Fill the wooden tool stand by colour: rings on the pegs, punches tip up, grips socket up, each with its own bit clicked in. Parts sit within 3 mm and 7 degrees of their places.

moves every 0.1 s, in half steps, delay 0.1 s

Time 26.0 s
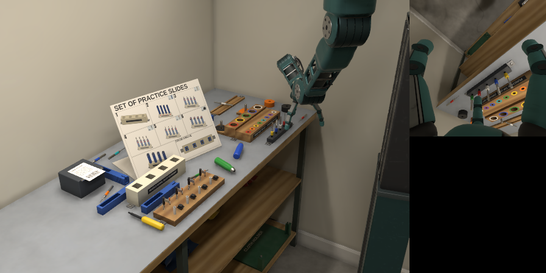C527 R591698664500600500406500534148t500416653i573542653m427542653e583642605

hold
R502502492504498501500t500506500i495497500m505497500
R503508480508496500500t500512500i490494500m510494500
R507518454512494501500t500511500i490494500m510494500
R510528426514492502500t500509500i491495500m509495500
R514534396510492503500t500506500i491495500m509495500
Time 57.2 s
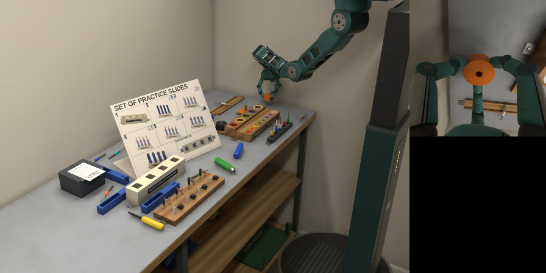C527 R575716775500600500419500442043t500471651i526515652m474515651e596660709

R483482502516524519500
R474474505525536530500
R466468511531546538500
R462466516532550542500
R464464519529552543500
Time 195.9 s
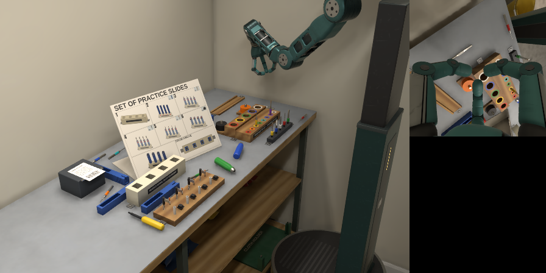C527 R570685769532592478490480403022t500480636i517510636m483510637e586648713

hold
R500502500
R500512500e500512500
R500526500e500528500
R500542500e500542500
R499552502e501546498
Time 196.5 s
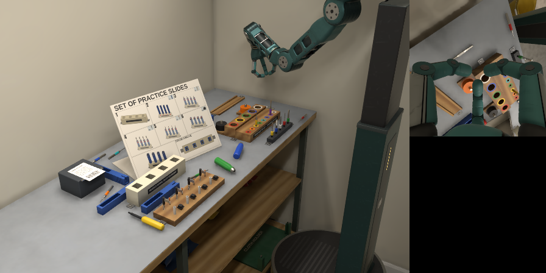C527 R570689769532592478489480403022t500480636i517510636m483510637e586650713

R500554500e501546498
R500548500e501544498
R500542500e500544500
R500542500e500544500
R500542500e500544500
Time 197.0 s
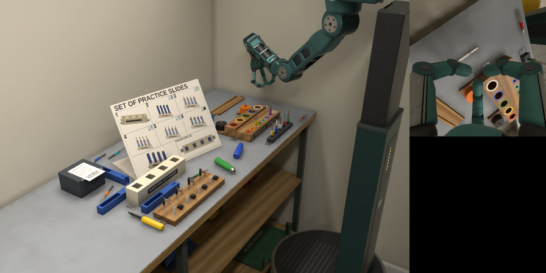C527 R570702769532592478489480403022t500480636i517510636m483510637e586662713

R500544500e500544500
R500544500e500544500
R500542500e500544500
R500542500e500544500
R500540500e500544500
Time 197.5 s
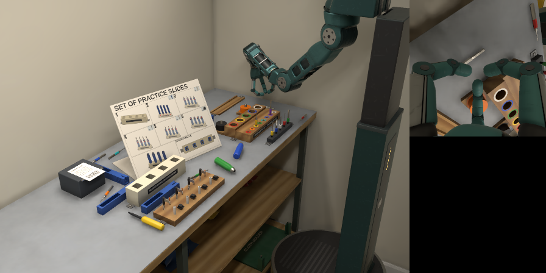C527 R570713769532592478489480403022t500480636i517510636m483510637e586673713

R500532500e498542501
R500518500e498528501
hold
hold
hold
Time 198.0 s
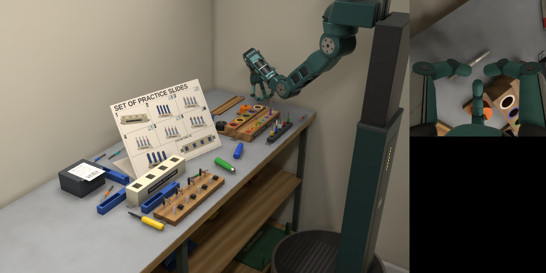C527 R570719769532592478489480403022t500480636i517510636m483510637e586682713

hold
hold
R500504500500502500500
R500508500500504500500
R500512500501504498500
R500512500501504498500
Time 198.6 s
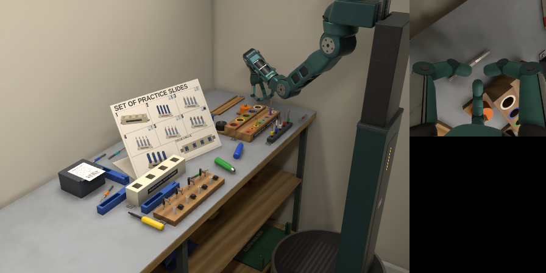C527 R570719769532592478489480403022t500480636i517510636m483510637e586681713

R498512499
R500512500
R500514500
R500512500
R500512500
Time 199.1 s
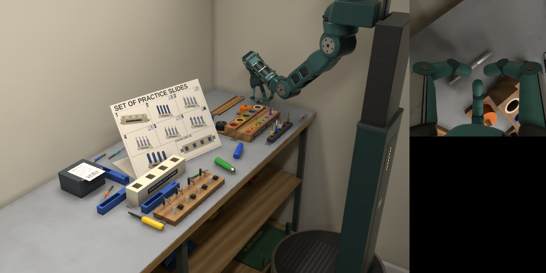C527 R570723769532592477486481403022t500480636i517510636m483510637e586682713

R500512500
R500514500
R500512500
R500512500
R500512500
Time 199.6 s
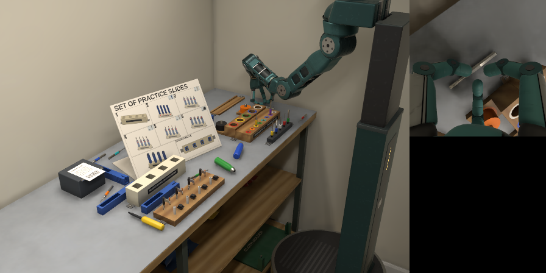C527 R570726769532592477486481403022t500480636i517510636m483510637e586682712

R500512500
R500512500
R500512500
R500512500
R500512500
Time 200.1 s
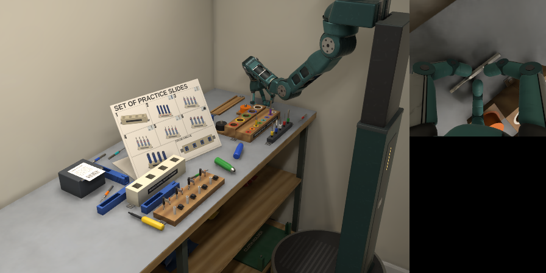C527 R570729769532592477486481403022t500480636i517510636m483510637e586683712

R500510500
R500500500
Rt500499501
hold
hold
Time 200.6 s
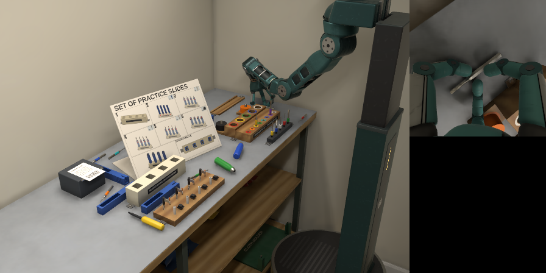C527 R570729769532592477486481403022t500480636i517510636m483510636e587683712

hold
hold
R500500500t500505500i496498500m504498500
hold
Rt500505500i496497500m504498500
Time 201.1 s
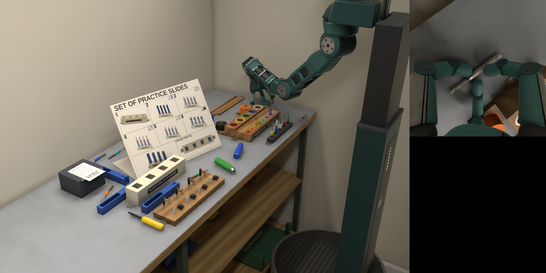C527 R570729769532592477486481403018t500483636i515509637m485509636e586683712

Rt500504500i496497500m504498500
Rt500504500i496497500m504498500
Rt500504500i496497500m504498500
Rt500499500i496497500m500500499
Ri496497500m500500499
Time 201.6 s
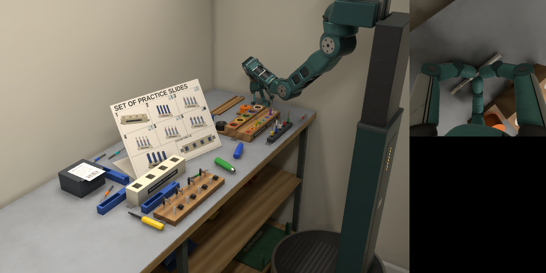C527 R570729769532592477486481403007t500488637i510506637m489506637e586683712

Ri495497500
Rt500501500i498499500
Rt500503499i498499498m504498498
Rt500505497i496498496m506496496
Rt500506496i495497496m508495495
Rt500504497i499499499m505497496
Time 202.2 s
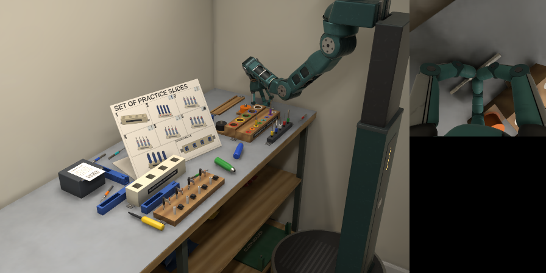C527 R570729769532592477486481403004t500487637i505503634m489506637e586683712

Rt500505497i500500501m506497496
hold
Ri500500502
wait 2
R500492500499500502500
R501482498t500505496i501501502m506496495
R500466500
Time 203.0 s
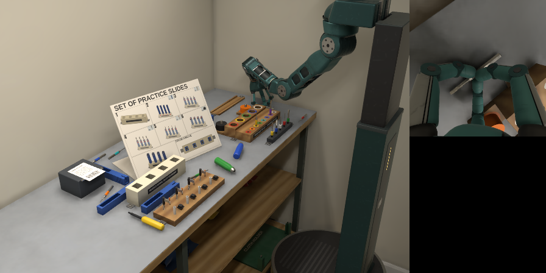C527 R570729769532592477486481403003t500488637i504502634m489506637e587683712

R500456500
R500444500
R500442500
R500460500
hold
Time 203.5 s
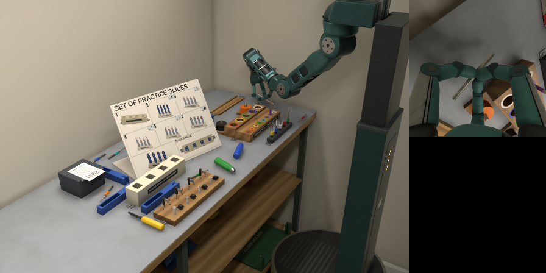C527 R570717769531592477486481403003t500488637i505503635m489506637e585681714

R500498500
hold
Ri499500501
Ri497499500
hold
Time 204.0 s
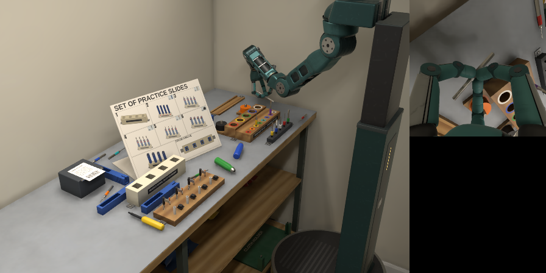C527 R570715769531592477486480403003t500488637i505503635m489506637e585680714

Ri497498500
hold
hold
hold
hold
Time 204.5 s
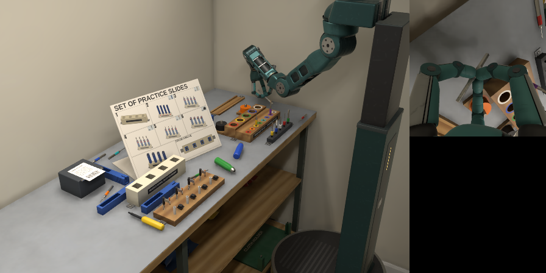C527 R570715769531592477486480403003t500488637i504502636m489506637e585680714

hold
hold
R500490500
R500480500
R500482500
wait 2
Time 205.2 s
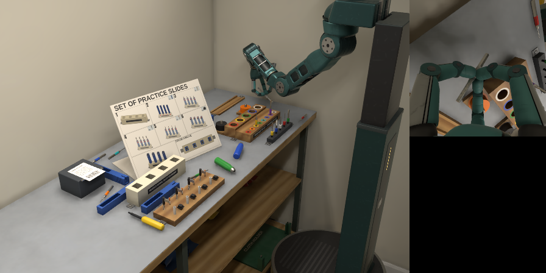C527 R570713769531592477486481403003t500488637i504502636m489506637e585679715

hold
R500494500t500503498i498499498m503498498
R500488500t500505497i495497496m506497496
Rt500506496i494496495m507496495
hold
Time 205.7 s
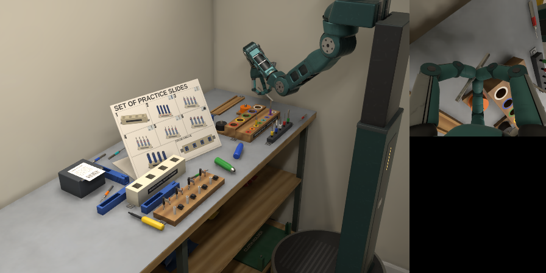C527 R570711769531592477486480403003t500488637i504502636m489506637e585679715

Ri494497496
hold
R499496498
R486480492503500505500
R470460481508498508500
R453444466511494513500
R443440453514492518500
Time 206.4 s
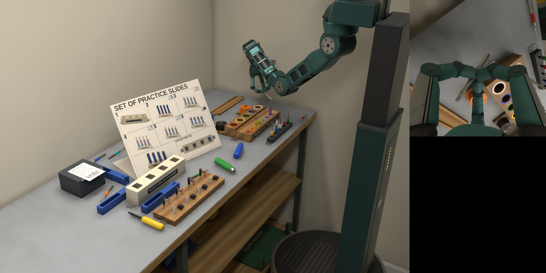C527 R567707768529594479487482402003t500488637i504502635m489506637e583679714

R437446441515486521500i495497497
R442460434517484519500m508495493
R459484439513484514500t500507495i494496496m509494493
R478504450506488508500t500508494i493496495m510494492
R492508471501492504500
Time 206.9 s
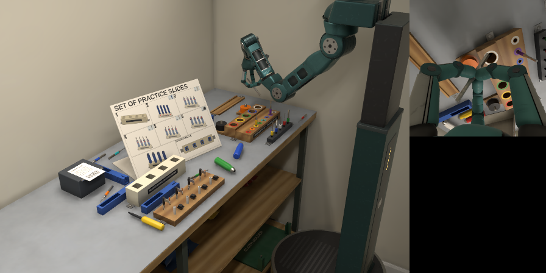C527 R553696755516599494499494400003t500488637i504502636m489506637e579683705

Rt500506496i496498498m508495494
R500502500
hold
hold
hold
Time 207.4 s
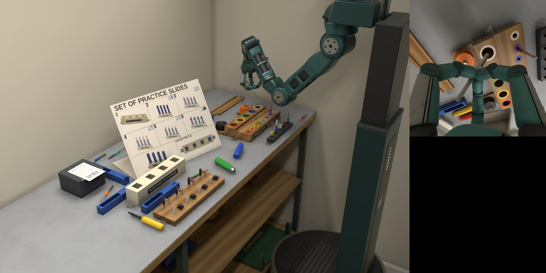C527 R551697750513599496504496400003t500488637i504502636m489506637e580685702

B496500500
B486500500
B475500500
B473500501
B482500501
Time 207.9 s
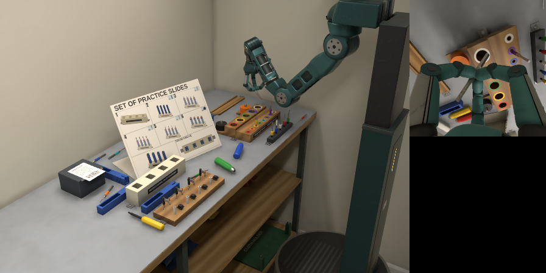C527 R556698747514599496504495400003t500488637i504502636m489506637e584685699

hold
hold
hold
hold
hold
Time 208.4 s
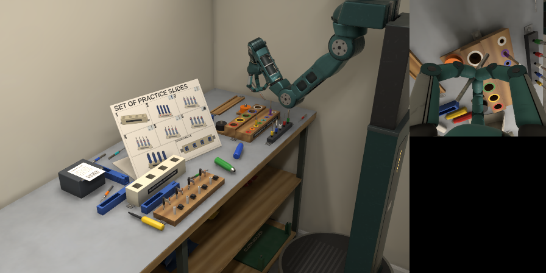C527 R558698745514599496505495400003t500488637i504502636m489506637e587685697

hold
hold
Rt500506495i497498499m508495493
hold
hold
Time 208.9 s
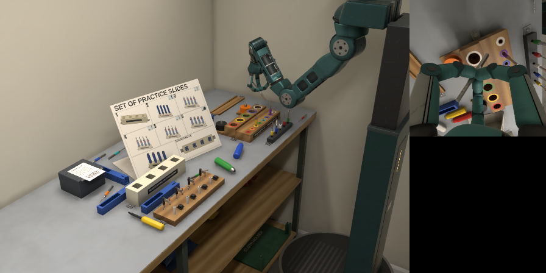C527 R559698745513599496505496400003t500488637i504502636m489506637e587685697

R508500492506512508500
R515504483514526516500
R522510479521542522500
R525514478524552527500
R530514481527556530500
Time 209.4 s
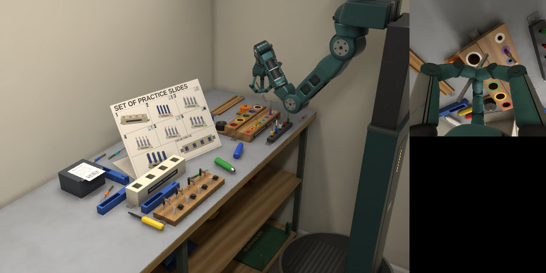C527 R562699742501600505483505402003t500488637i504502636m489506637e591689692

R533510486531554531500t500507494i496498498m509494492
R541506488533550530500t500508493i495497497m510493491
R547504488535548531500m510493490
R554510478538542527500m510493490
R554514469537532523500m510493491
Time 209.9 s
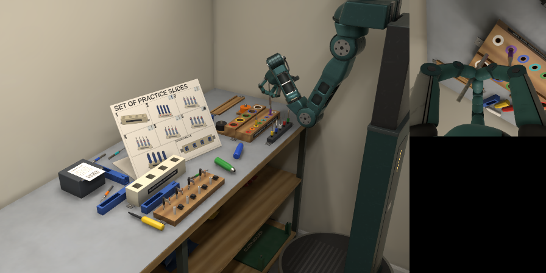C527 R571701739483591538438520424003t500488637i504502636m489506637e604699678

R529520469525514509500t500507494i496498499m509494492
R496524476511498499500t500507495i497499499m508494493
R484520489502494494500m508494493
Rm508494493
R498502501m508494493
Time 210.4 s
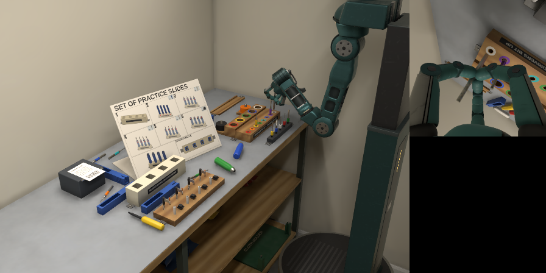C527 R575705734482583552432528432003t500488637i504502636m489506637e617704666

hold
hold
R501502498495494496500
R500506500490490493500
R502508501491492495500
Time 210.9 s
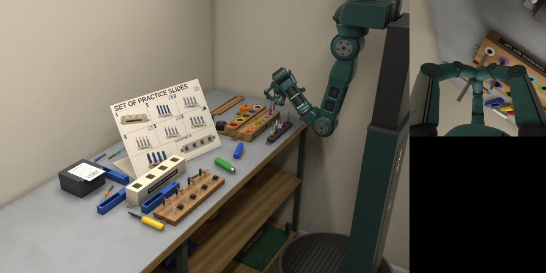C527 R575706734482585549434527430003t500488637i504502636m489506637e617704666

R502510501
R502512501m508494492
R500512500m508494492
R501512498m508494492
R500512500m508494492
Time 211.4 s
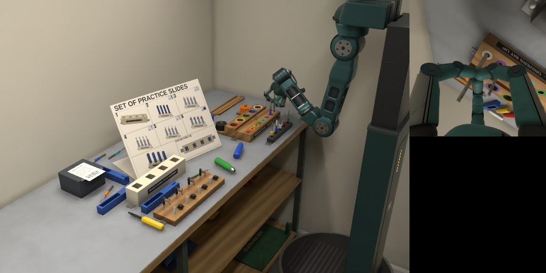C527 R575709734482587547436526427003t500488637i504502636m489506637e618704666

R500512500m508494492
R500512500m508494492
R500512500m508494492
R500512500m508494492
R500512500m508494492
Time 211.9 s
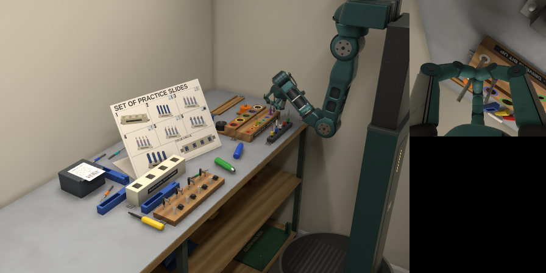C527 R575712734482587547436526427003t500488637i504502636m489506637e620704665

R500512500t500507494m508494492
R500512500m508494492
R500512500m508494492
R500512500m508494492
R500508500m508494492
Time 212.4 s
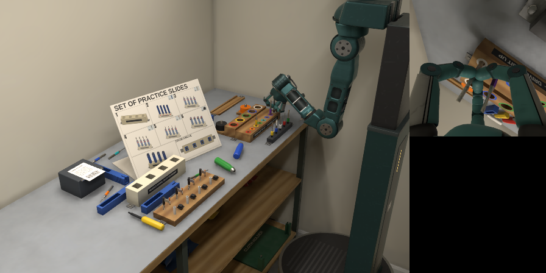C527 R575715734482587547436526427003t500488637i504502636m489506637e621704664

R500504500m508494492
Rm508494492
Rm508494492
Rm508494492
Rt500504497i498499500m505496496
Rt500501500i499500500m501500500
Rt500499500i501500500m499500500
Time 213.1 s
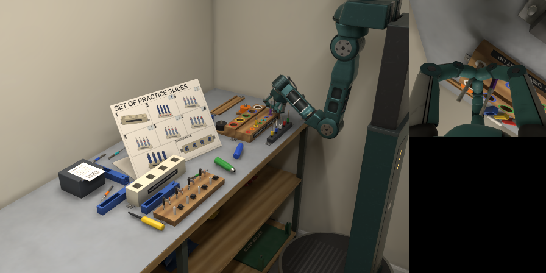C527 R575716734482587547436526427003t500488637i504502636m489506637e622705663

Rt500498500i502501500m498501500
Rt500497500i503502500m498501500
Rt500497500i503502500m497502500
Rt500494499i509505500m495503499
Rt500497499i509505500m497502499
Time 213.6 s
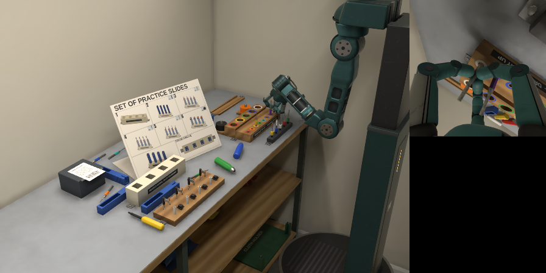C527 R575716734482587547436526427008t500485637i506504636m487508637e622705663

hold
Ri504502501
hold
hold
hold
hold
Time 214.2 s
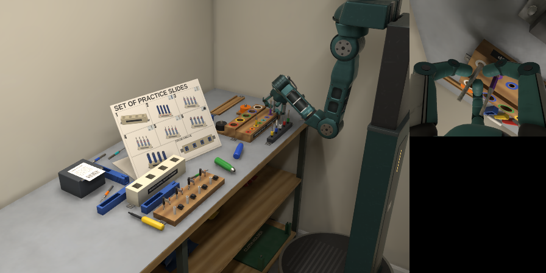C527 R575716734482587547436526427020t500482636i515509637m484509636e622705663

hold
R500488500t500499500i502501500m499501500
R500474500
R500458500
R500448500
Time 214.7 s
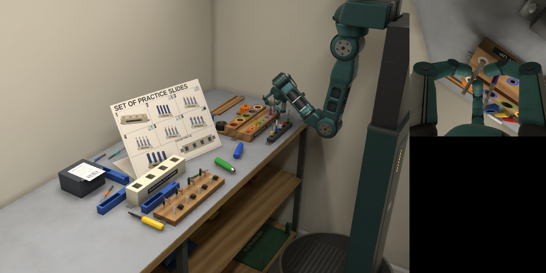C527 R575712734482587547436526427022t500481636i517510637m483510636e621704664

R500436500
R506432500499500498500
R547458496498502493500
R591492494497506487500
R614528492494506478500
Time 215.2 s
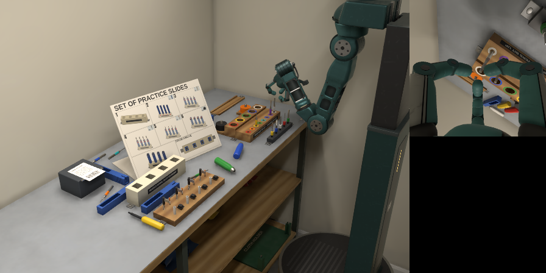C527 R581700733485588546436527428023t500481636i517510637m483510637e613703669

R617550491491502466500
R607568488487498459500
R591574492485494456500
R554566509485494463500
R518550524489494474500
